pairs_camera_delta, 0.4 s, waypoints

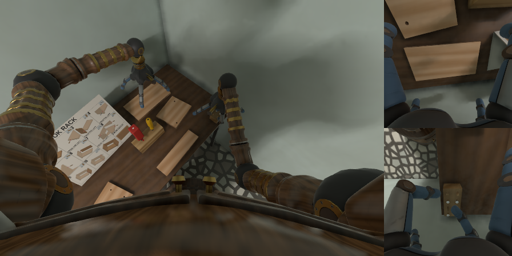R 160 -87 982, 0 42 91, -6 -90 42, 42, tips 0 -37 168, 145 0 158, 0 25 163, -146 0 158. L -287 -236 1001, -7 50 86, 1 86 -50, 195, tips 0 137 159, 138 0 162, 0 -137 162, -137 0 162. Base. Camera 949, 0 -42 -91

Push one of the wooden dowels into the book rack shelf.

R: position x=+1 y=+0 z=+1 grip=-16 thumb thumb_x=+0 thumb_y=+11 thumb_z=-5 index index_x=+0 index_y=+0 index_z=+0 middle middle_x=+0 middle_y=-4 middle_z=+0 ring ring_x=+0 ring_y=+0 ring_z=+0 | L: position x=-22 y=+18 z=+77 rotation rx=+4.7 ry=+1.8 rz=-4.4 thumb thumb_x=+0 thumb_y=+0 thumb_z=+0 index index_x=+0 index_y=+0 index_z=+0 middle middle_x=+0 middle_y=-1 middle_z=-1 ring ring_x=-1 ring_y=+0 ring_z=-1
